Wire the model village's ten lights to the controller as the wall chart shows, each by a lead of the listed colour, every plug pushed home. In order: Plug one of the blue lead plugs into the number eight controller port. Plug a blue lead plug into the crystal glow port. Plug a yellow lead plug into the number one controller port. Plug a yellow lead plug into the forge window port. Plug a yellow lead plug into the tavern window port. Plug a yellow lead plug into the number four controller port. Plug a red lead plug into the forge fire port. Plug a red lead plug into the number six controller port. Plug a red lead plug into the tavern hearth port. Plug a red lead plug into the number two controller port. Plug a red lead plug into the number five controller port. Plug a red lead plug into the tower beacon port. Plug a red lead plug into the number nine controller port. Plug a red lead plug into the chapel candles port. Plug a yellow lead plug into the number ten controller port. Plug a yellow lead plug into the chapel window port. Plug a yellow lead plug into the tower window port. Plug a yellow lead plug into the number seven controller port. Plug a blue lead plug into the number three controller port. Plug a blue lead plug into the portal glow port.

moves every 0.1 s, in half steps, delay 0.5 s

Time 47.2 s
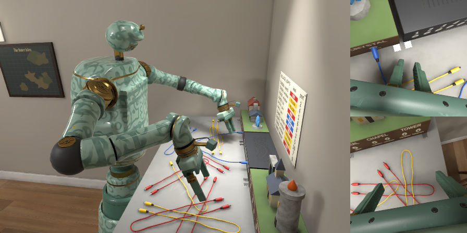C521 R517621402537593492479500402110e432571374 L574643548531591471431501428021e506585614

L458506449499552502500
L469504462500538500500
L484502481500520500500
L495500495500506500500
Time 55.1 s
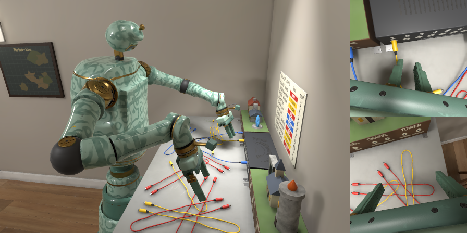C521 R517621402537593492479500402110e432571374 L571643534535591475441501419024e510588607

L446508479500558500500
L459508485500544500500
L474504489499528502500
hold
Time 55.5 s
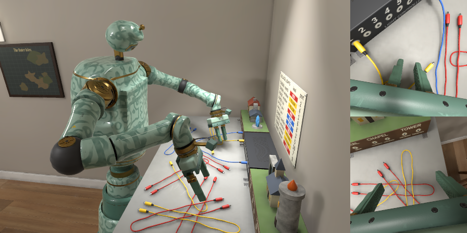C521 R517621402537593492479500402110e432571374 L556645528517591461408501462024e508588610

hold
hold
L501520498
L501540496
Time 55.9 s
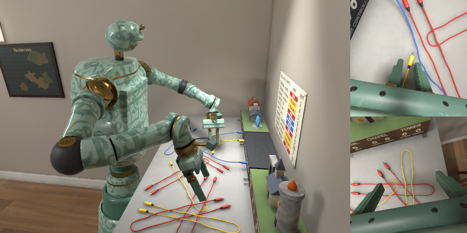C521 R517621402537593492479500402110e432571374 L545648524499591458400501504024e508590608

L499542496
L501536498
L500526500
L500520500
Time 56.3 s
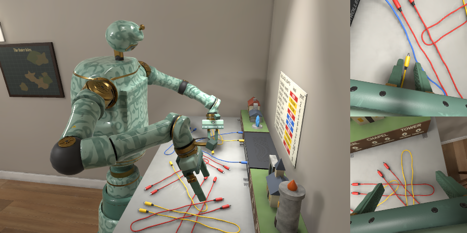C521 R517621402537593492479500402110e432571374 L544648523496591458400500509024e508590607

L500510500
hold
L498500499500500500476
hold
